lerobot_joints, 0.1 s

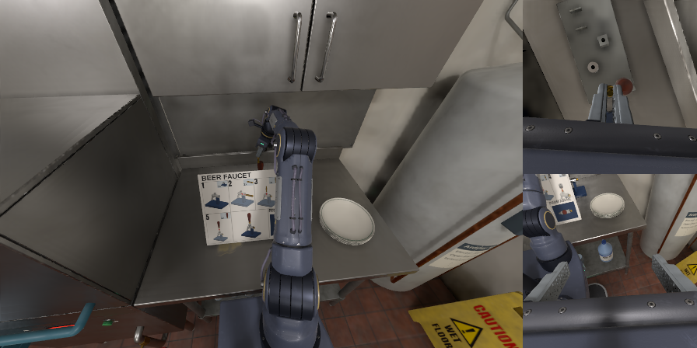R joints -2 -22 -8 106 33 88 96, 280 -170 425, 17 81 -56, 98 -20 0, 110. L joints 75 29 -18 51 -11 73 -111, 41 795 199, -31 15 -94, 44 90 -1, 7. Torso joints 576. Base. Head 84 42. Camera -21 85 707, 8 74 -67, 99 -10 0
{"right_j1.pos": -2.4, "right_j2.pos": -22.0, "right_j3.pos": -8.1, "right_j4.pos": 105.9, "right_j5.pos": 32.7, "right_j6.pos": 88.4, "right_j7.pos": 95.5, "right_grip.pos": 100, "left_j1.pos": 74.7, "left_j2.pos": 29.5, "left_j3.pos": -18.0, "left_j4.pos": 50.6, "left_j5.pos": -10.7, "left_j6.pos": 73.2, "left_j7.pos": -110.9, "left_grip.pos": 6, "t1.pos": 575.9, "forward.pos": 0.0, "left.pos": 0.0, "turn_left.pos": 0.0, "pan.pos": 84.0, "tilt.pos": 42.0}

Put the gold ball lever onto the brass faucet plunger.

{"right_j1.pos": -2.4, "right_j2.pos": -22.0, "right_j3.pos": -8.2, "right_j4.pos": 105.9, "right_j5.pos": 32.7, "right_j6.pos": 88.4, "right_j7.pos": 95.5, "right_grip.pos": 100, "left_j1.pos": 66.4, "left_j2.pos": 27.8, "left_j3.pos": -18.8, "left_j4.pos": 51.2, "left_j5.pos": -14.1, "left_j6.pos": 77.4, "left_j7.pos": -102.8, "left_grip.pos": 0, "t1.pos": 575.9, "forward.pos": -0.1, "left.pos": 0.0, "turn_left.pos": 0.0, "pan.pos": 84.0, "tilt.pos": 42.0}
